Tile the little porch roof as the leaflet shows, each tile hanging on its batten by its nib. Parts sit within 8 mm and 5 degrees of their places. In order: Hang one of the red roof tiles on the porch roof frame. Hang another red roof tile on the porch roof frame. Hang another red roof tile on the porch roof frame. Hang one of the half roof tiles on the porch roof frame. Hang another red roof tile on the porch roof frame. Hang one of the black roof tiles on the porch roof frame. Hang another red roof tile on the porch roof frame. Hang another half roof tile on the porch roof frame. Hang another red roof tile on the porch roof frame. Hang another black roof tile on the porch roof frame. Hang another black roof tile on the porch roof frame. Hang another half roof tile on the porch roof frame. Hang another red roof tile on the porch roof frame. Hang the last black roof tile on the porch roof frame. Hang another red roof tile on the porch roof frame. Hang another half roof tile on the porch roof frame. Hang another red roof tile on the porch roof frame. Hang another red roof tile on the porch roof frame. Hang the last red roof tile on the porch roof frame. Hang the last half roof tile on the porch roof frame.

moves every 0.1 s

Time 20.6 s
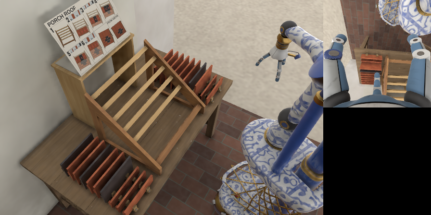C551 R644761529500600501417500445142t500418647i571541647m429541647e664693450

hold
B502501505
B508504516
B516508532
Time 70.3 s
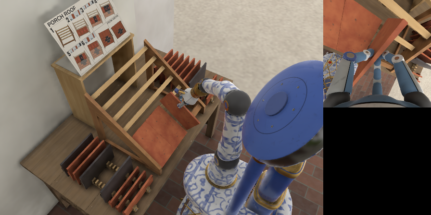C551 R521798499454585528552500585004t500484646i503505645m493505643e567700418

R491513506
R495509505500498500500
R502504508495496504500
R507501514490492507500
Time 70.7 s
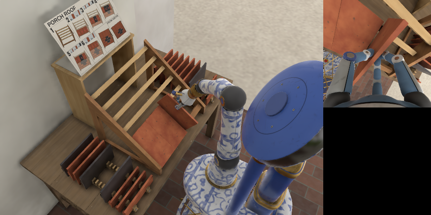C551 R518804502453585524546500589004t500484646i503505645m493505643e565702425

R511500518488491508500e503511540
R511501519488491509500e505515543
R510503520488491509500
R509506523487490509500
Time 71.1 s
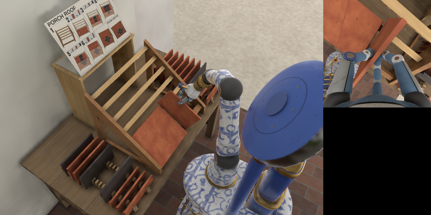C551 R521805510442581502532521592004t500484646i503505645m494505643e566708443

R509510527487490508500
R508515530487491508500
R505520531487491509500
R501524531488491509500
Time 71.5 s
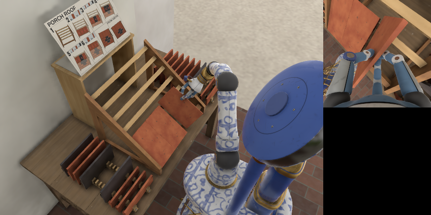C551 R525810521434572477515542589004t500485645i503506645m494505643e568724466

R497529529488491509500
R492532527488491508500t500527483i469478467m529481472
R489535523488491508500t500526484
R489535517489492508500i469476465
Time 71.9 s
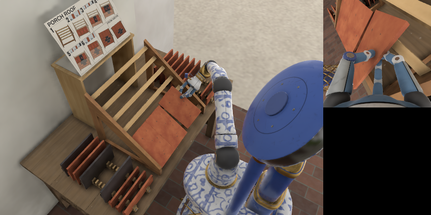C551 R523822532432557455496559581005t500487643i503508646m494508645e569754486

R495526507493496505500i469476466
R501515500m529478470
R502506497t500521489i472476471m527479475
R501504499t500518491i476478476m523482479
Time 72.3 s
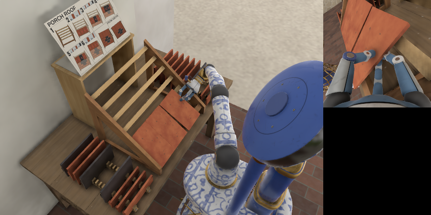C551 R523829533431550447489565575007t500487643i503510646m494509645e570770490

Rt500514494i480480481m519484484
R500502500t500510497i484482486m514486489
Rt500506499i489485491m509489493
Rt500503500i494489494m504493496
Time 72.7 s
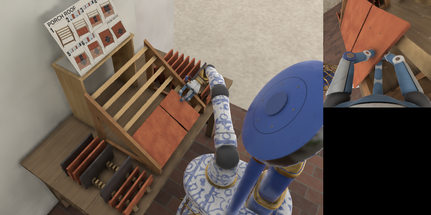C551 R523830533431550447490565575008t500486644i504510647m493509646e570769490

R499502501t500501501i496491496m502495498
R499501500500503498500t500497501i502494497m498497498
R499499499498505496500t500490502i513500499m489502500
R499498499498504497500t500486502i520505500m484506501
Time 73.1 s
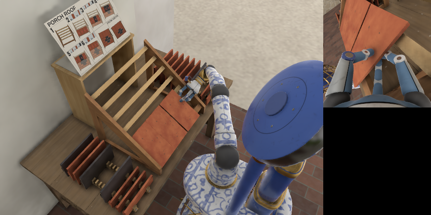C551 R523830533431550448494567574015t500481645i507510646m489510645e570768490

Rt500487501i520507500m483506501
R500499501t500493500i517505500m486504500
R501499501i512501499m490501499
R505499502i512501500m493500500
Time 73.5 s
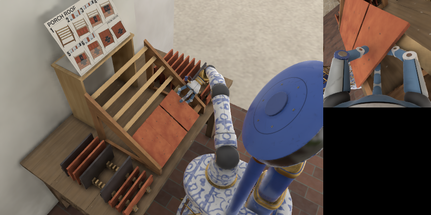C551 R523830533431551449495568574045t500469646i523516645m472517646e570767490

R509500503501501499500
R516503502502502499500i509500501m499499500
R521505501504503498500m501499500
R524504499505503497500i501498500m502498500
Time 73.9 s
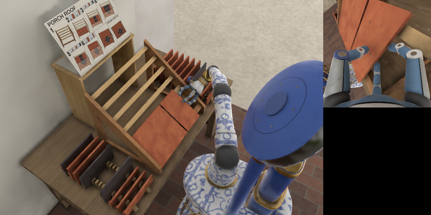C551 R529832534430553452498565576054t500469646i534517646m469517646e573765489

R522502498505503496500i496498500m503498500
R508498501i493498500m504498500
R493495504501501499500i493499500m503499500
R485495501
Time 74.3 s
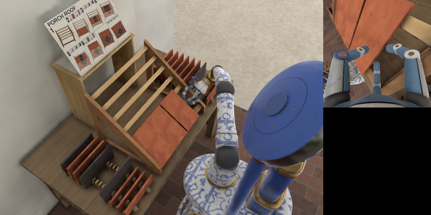C551 R533831534430558457503562578047t500469646i529515646m472515646e575761488

R486496496m501500500
R491498494
R495499495
Rm501499500
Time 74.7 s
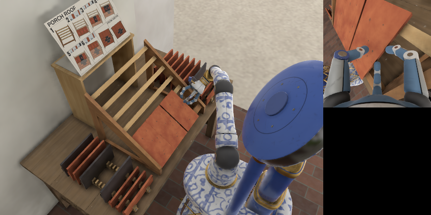C551 R530830533430558457503562579046t500469646i526516646m473516646e573757487

Rm501498500
Ri500498500
Rm501498500
Ri500498501m502498500
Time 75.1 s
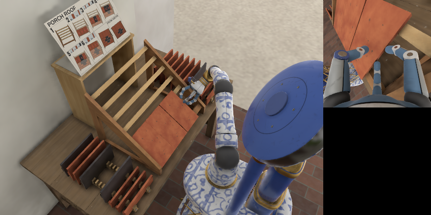C551 R529830532430558457503562579046t500469646i526516646m473516647e573757487

R504495500i500499500m501499500
R510485501t500508498i490494496m511493496
R514473498502498499500t500519493i477487488m523486488
R514463494504495498500t500527487i468481479m532481479
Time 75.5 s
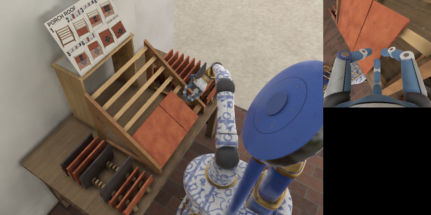C551 R533823532432559457502560580012t500483642i511506640m489506640e574754486

R507465488507491498500t500494503i508505504m492505504
R496476484509488497500
R488487482510487496500
R486492482510487495500i508505503
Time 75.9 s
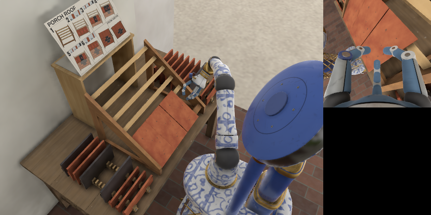C551 R532814526440567455492551586034t500474647i521513646m479512646e571741479

R488495485509488496500
R490496489507491497500
R494498493504494498500
hold
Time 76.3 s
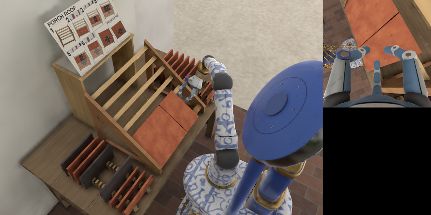C551 R529813521450574456483542589039t500472647i524514646m476514646e566734475

hold
hold
B500499500
B499496500
B498491500
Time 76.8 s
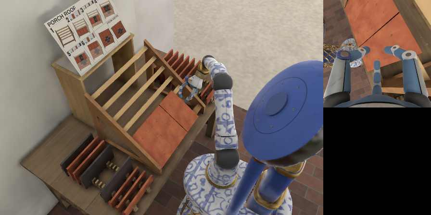C551 R529813521450574455482542589039t500472647i524514646m476514646e566734475

R500499500 B497485500
B497480500
B496476500
B495472500
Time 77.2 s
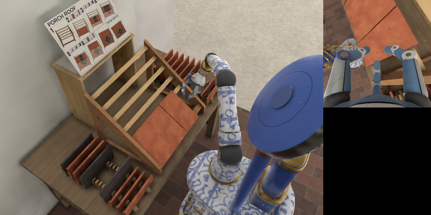C551 R534812527450574455482542589039t500472647i524514646m476514646e572734481

B494468501
B494463501
B493460500
B493457500
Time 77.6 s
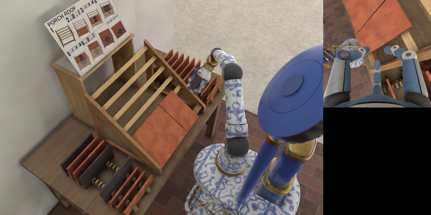C551 R542812537450574455482542589039t500472647i524514646m476514646e582734493

B492455500
B492452501
B491451500
B491450500
